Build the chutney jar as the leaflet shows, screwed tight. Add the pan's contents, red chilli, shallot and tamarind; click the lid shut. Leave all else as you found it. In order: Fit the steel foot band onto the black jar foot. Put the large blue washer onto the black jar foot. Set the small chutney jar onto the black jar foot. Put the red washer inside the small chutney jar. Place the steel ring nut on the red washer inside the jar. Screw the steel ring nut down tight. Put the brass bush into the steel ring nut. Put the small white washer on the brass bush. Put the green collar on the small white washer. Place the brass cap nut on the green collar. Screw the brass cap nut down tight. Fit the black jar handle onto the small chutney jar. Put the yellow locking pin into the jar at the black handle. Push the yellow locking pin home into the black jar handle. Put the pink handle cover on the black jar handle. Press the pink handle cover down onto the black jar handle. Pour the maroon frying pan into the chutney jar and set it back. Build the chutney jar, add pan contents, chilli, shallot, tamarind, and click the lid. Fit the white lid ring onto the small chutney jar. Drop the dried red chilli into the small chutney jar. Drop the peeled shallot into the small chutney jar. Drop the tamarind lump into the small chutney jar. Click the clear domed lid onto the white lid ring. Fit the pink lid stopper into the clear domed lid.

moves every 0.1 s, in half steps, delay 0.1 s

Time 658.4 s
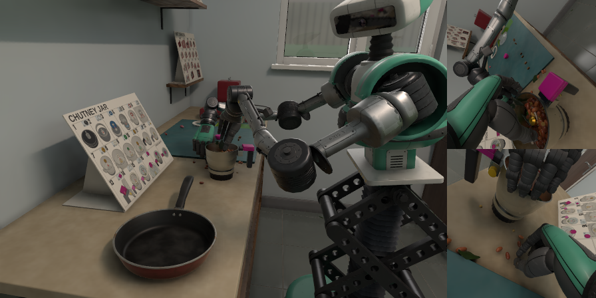C519 R489609532500600500480500402000t515538624i516556626m506544574r490540566l479539559e572568563 L508582508471596504486500401084t515502625i521404625m504404625r488403622l472404606e541563408

hold
hold
hold
hold
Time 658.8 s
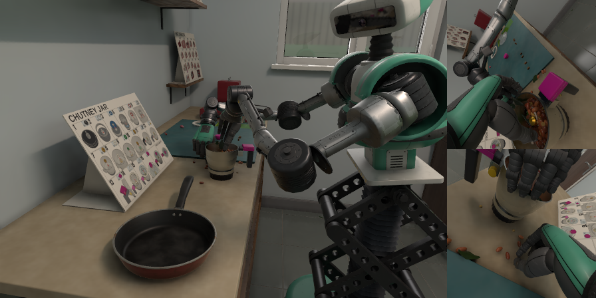C519 R489609532500600500480500402000t515538624i516556626m506544574r490540566l479539559e572568563 L508582508471596504486500401084t515502625i521404625m504404625r488403622l472404606e541563408

hold
hold
hold
hold
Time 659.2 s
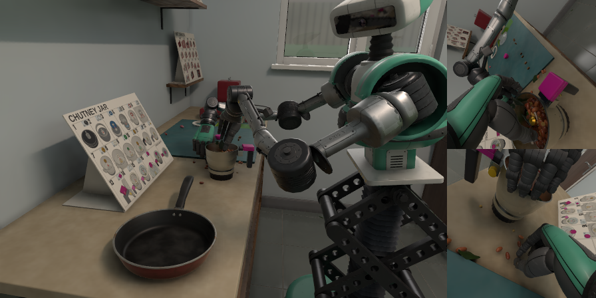C519 R489609532500600500480500402000t515538624i516556626m506544574r490540566l479539559e572568563 L508582508471596504486500401084t515502625i521404625m504404625r488403622l472404606e541563408

hold
hold
hold
hold
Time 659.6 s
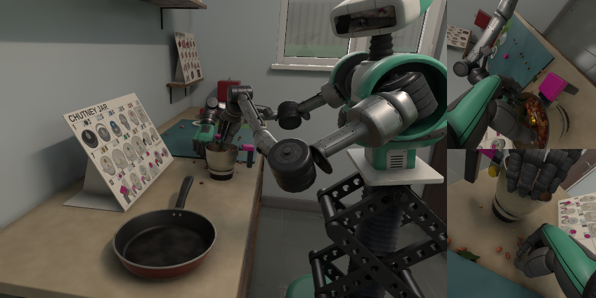C519 R489609532500600500480500402000t515538624i516556626m506544574r490540566l479539559e572568563 L508582508471596504486500401084t515502625i521404625m504404625r488403622l472404606e541563408

hold
hold
hold
hold
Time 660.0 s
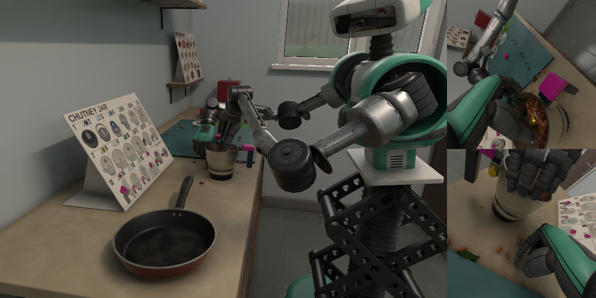C519 R489609532500600500480500402000t515538624i516556626m506544574r490540566l479539559e572568563 L508582508471596504486500401084t515502625i521404625m504404625r488403622l472404606e541563408

hold
hold
hold
hold
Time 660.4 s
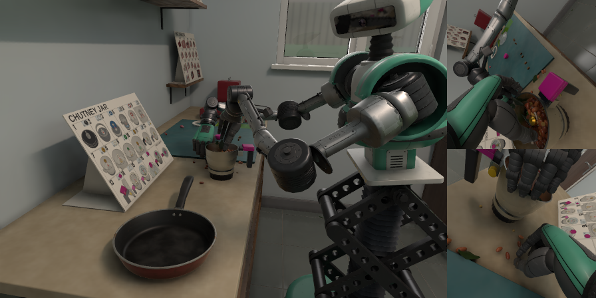C519 R489609532500600500480500402000t515538624i516556626m506544574r490540566l479539559e572568563 L508582508471596504486500401084t515502625i521404625m504404625r488403622l472404606e541563408

hold
hold
L500482500t500504500i500496500m500496500r500496500l500496498
L500464498t500509499i500493500m500490500r500493500l500493496
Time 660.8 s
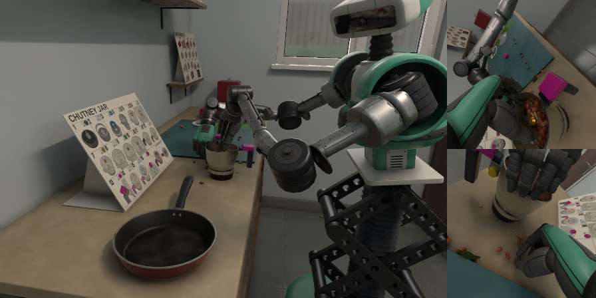C519 R489609532500600500480500402000t515538624i516556626m506544574r490540566l479539559e572568563 L508582508471596504486500401084t515503625i521404625m504404625r488403622l472404606e541563408

L499462490504496496500t500514496i500486496m500486497r500486497l500488493
L497472482509490489500t500515493i500486493m500485494r500485495l499486491
L494486478517486483500i500488493m500490495
L494496478520482478500i500492495
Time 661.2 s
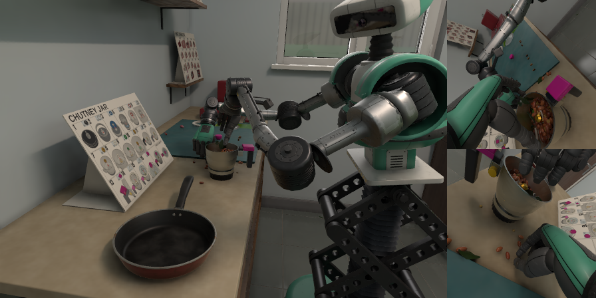C519 R489609532500600500480500402000t515538624i516556626m506544574r490540566l479539559e572568563 L508576505475597507491505401096t515519620i521389622m504388621r488387618l473392600e541562407

L496500478522480476500t502503499i500498499r500498499
L496500476522480476500t499500500
L494500476522480476500t498500500
L494500478522480476500t500500499l500498498
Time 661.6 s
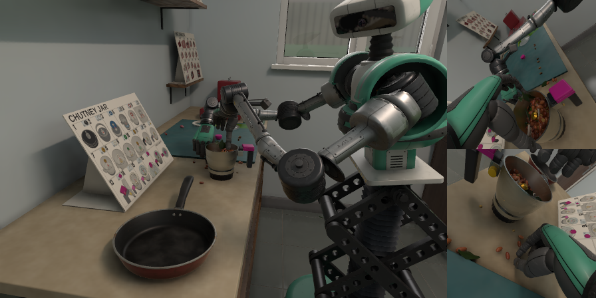C519 R489609532500600500480500402000t515538624i516556626m506544574r490540566l479539559e572568563 L507575501490597521508521403096t515521618i521385619m504385620r488384617l472389598e545566401

L494502478522480476500
L496502476522480476500t501500500
L496502476522480476500l499497497
L496502478522480478500
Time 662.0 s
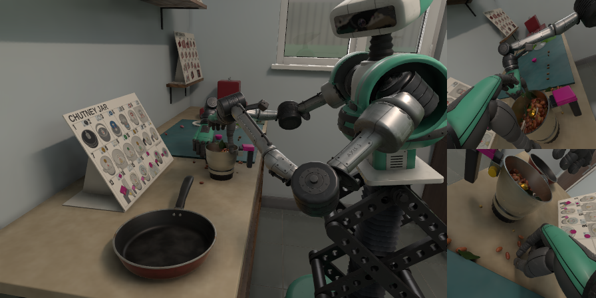C519 R489609532500600500480500402000t515538624i516556626m506544574r490540566l479539559e572568563 L506575497503593536527534410096t515521618i521385619m504385620r488384617l473390598e552571395

L496502478522480476500
L496504476522480476500
L496506476522480476500
L498508478522480476500
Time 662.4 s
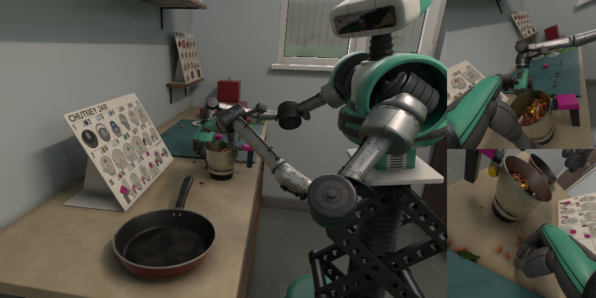C519 R489609532500600500480500402000t515538624i516556626m506544574r490540566l479539559e572568563 L506576492512585552546542422096t515521618i521385619m504385620r488384617l473390598e559576389

L498510480522480476500
L498512480522480476500
L499514482522480476500
L499518484522480476500
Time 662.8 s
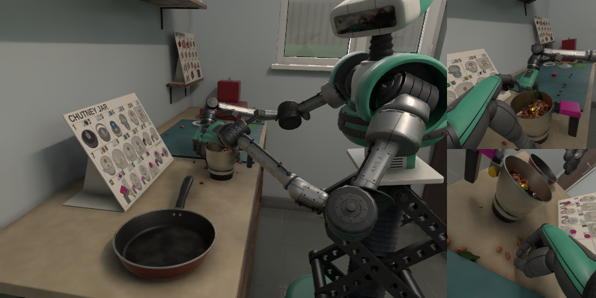C519 R489609532500600500480500402000t515538624i516556626m506544574r490540566l479539559e572568563 L505577488517572567564544437096t515521618i521385619m504385620r488384617l473390598e567580385

L499520488522480476500
L499522490520480478500
L501522492520480478500
L502522494522480476500
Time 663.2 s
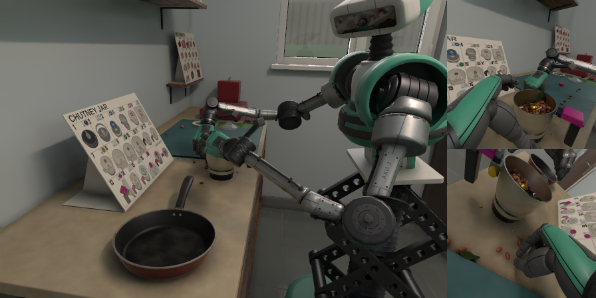C519 R489609532500600500480500402000t515538624i516556626m506544574r490540566l479539559e572568563 L505581486517558580580540455096t515521618i521385619m504385620r488384617l473390598e576584384

L502522496522480476500
L502524498522480476500
L502524498522480476500
L502524498522480476500
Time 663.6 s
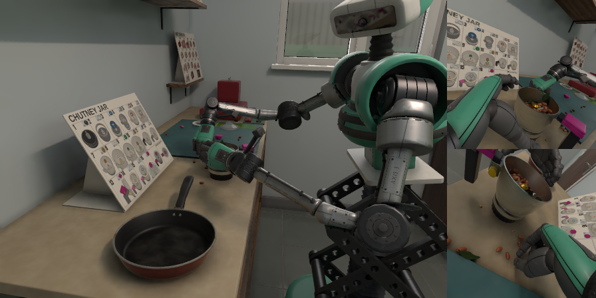C519 R489609532500600500480500402000t515538624i516556626m506544574r490540566l479539559e572568563 L505585486513541590591530473096t515521618i521385619m504385620r488384617l473390598e585588385

L504522500522480478500
L504522502522480478500
L504522500522480476500
L504522500522480476500
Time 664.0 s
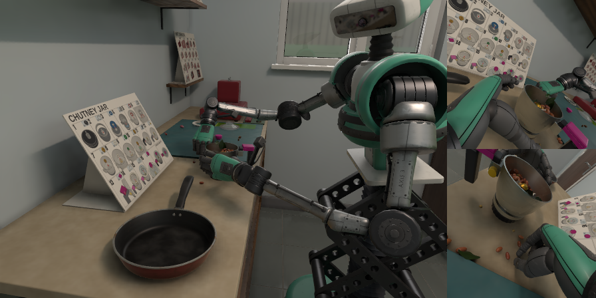C519 R489609532500600500480500402000t515538624i516556626m506544574r490540566l479539559e572568563 L505590486504523597598517492096t515521618i521385619m504385620r488384617l473390598e594592389

L502520500518482480500
L502516502515486483500
L502512502511490487500
L502508500509492491500
